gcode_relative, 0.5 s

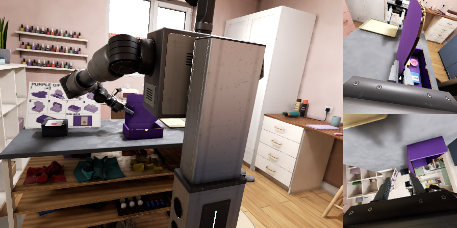R 659 -126 933, -2 86 -50, -100 -2 0, 49. L 599 119 936, 1 -87 -50, -100 -2 1, 8. Base. Camera -635 380 1238, 89 -39 -23, -38 -92 9

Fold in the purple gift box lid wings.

T1 G91 G1 X-42.1 Y39.7 Z0.3 A0.0 B0.2 C1.5 S49.4
T2 G91 G1 X-0.1 Y0.4 Z-0.3 A-0.1 B-0.3 C-0.2 S0.0
